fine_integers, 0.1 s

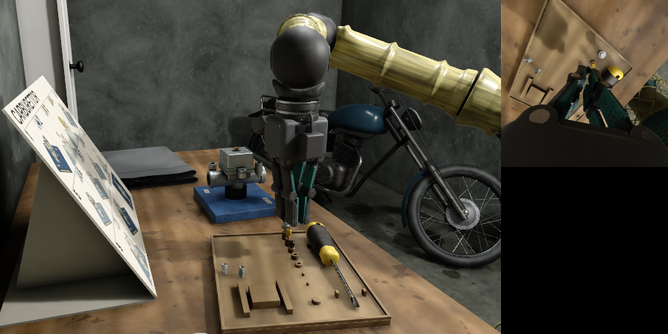R 628 14 903, 1 1 -100, -92 -40 -1, 8. Camera 746 655 1164, -8 -96 -28, -100 8 1
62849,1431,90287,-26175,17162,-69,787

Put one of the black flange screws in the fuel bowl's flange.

64338,-3548,92568,-26805,16327,-101,5
